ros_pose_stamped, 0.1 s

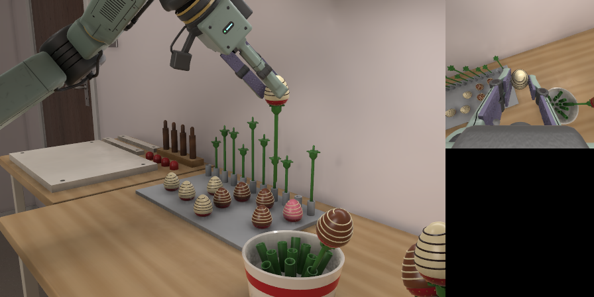R 704 -311 296, 70 -15 -70, -31 -95 -11, 31. Base. Camera 241 -784 358, 60 76 -24, 78 -62 -1
pose: {position: {x: 0.7039, y: -0.3107, z: 0.2965}, orientation: {x: 0.906, y: -0.164, z: 0.390, w: 0.012}}
gripper: {position: 0.0313}
base: {forward: 0.0000, left: 0.0000, turn_left: 0.000}

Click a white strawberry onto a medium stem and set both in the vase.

pose: {position: {x: 0.6620, y: -0.3477, z: 0.2945}, orientation: {x: 0.899, y: -0.194, z: 0.392, w: 0.006}}
gripper: {position: 0.0268}
base: {forward: 0.0002, left: 0.0000, turn_left: 0.000}
